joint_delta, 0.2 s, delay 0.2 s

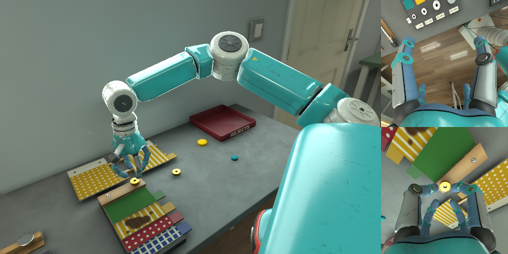R joints 114 36 -101 77 119 -75 80, 521 -86 87, 0 0 -100, 91 -41 0, 35, tips 0 -25 123, 25 0 123, 0 24 123, -24 0 123. L joints 119 78 -78 85 -62 116 -52, 429 358 320, 0 0 -100, 0 -100 0, 126, tips 0 73 123, 73 0 123, 0 -73 123, -73 0 123. Torso joints 359. Base. Camera 118 292 519, 43 -75 -50, -88 -48 -4

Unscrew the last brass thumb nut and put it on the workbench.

R506493488494510509597500t500500500i501500500m500500500r500500500 L499500500500500499500500 B500500500
